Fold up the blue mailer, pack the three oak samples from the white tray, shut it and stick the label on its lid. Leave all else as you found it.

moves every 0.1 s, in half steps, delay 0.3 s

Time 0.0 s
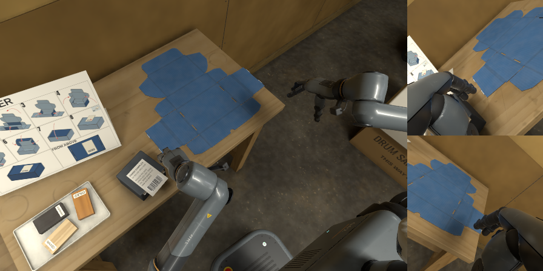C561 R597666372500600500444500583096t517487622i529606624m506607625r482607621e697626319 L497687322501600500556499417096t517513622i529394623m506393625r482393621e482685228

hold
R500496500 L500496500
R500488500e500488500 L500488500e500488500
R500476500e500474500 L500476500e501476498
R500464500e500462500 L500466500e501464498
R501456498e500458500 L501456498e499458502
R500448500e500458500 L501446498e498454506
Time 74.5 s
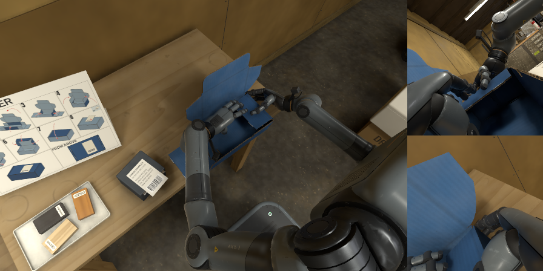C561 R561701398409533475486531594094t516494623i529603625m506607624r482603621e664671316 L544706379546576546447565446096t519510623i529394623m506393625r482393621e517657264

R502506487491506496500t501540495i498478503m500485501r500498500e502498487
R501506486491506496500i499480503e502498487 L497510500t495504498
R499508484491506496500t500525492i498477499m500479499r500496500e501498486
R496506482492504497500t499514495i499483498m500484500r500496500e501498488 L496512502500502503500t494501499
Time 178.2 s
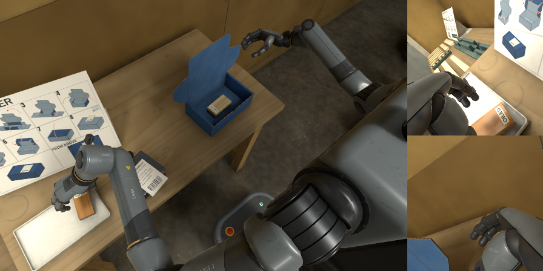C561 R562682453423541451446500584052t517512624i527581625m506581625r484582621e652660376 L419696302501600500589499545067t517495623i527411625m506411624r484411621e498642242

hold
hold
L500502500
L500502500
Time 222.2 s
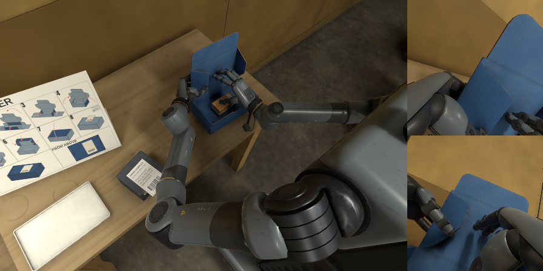C561 R531690406429551549474416548096t521492623i529603624m506604624r482604621e659663367 L513687407575537555560500420027t517475623i525433624m506430624r486434621e495647276

Rt490478489 L498502493t500494499i500503500m500503500r500502500
L496502495t500496499r500501500
Rt490479490 L496504495t500499500i500500499m500499500r500498500
Rt489480490 L493504492t500506501i501494500m500494500r499493500
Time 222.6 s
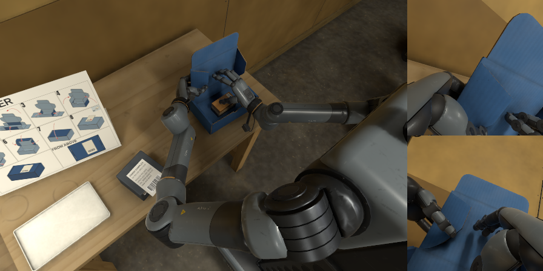C561 R531690406429550549474416549095t519492623i529603624m506604624r482604621e659663367 L513687407575537555560500420022t517473623i525435624m506433624r486437621e495647276

L493504490t500504501i500496501m500497501r500497499
L491502489500502500500t500507501i501493501m500495501r499493499
Rt489480490 L490502490t500504500i500497500m500498500r500496500
Rt489481490 L487504488t500507500i500496500m500496500r499494500e499500487
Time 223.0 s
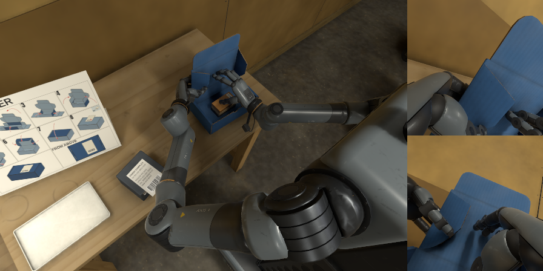C561 R531690406429550549475417549095t519492623i529603624m506604624r482604621e659663367 L512687405574537555560500420024t517473623i525433624m506432624r486434621e495647274

L483502485498500499500i500498500r500497500
Rt489481491 L470500480497498500500t500505500i500497500m500496500r500496500
L450492476498498503500t500504500i500497500m500496500r500497500
Rt489481491 L438478480494496508500i500496500r500496500
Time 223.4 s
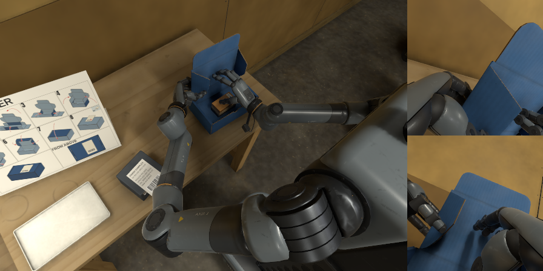C561 R531690406429550549475417549095t518492624i529603624m506604624r482604621e659663367 L510687402575537555559501419037t517481624i526427625m506427625r485427621e494646271

L434462492488492516500t500500499
L437444518488494523500t500499500r500499500
L449428550492500529500
Rt492480491 L473418572493504530500t500499500
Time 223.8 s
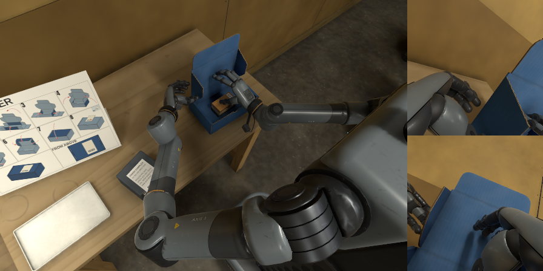C561 R531691406429550549475417549094t517493624i529603624m506604624r482604621e659663367 L501685396573541555561500420047t517487624i526423625m506423625r485423621e490641267

L497412579495504531500
Rt493480491 L529410578495502531500
Rt493480491 L560414571493498530500
L579430565492498524500
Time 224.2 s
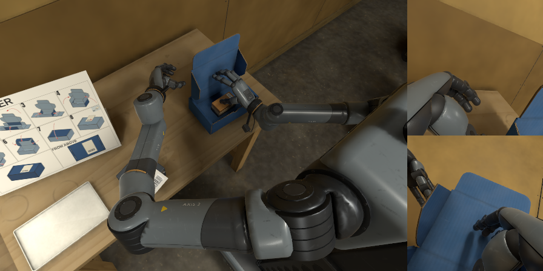C561 R531691406429551549474416549094t515493623i529603624m506604624r482604621e659663367 L490670404562557553561507421047t517486624i526421625m506422625r485422621e480622275

Rt494479491 L588450562493498517500
L591470559495498511500
L594478558495498506500e535454578
L569486545496500505500e531466560
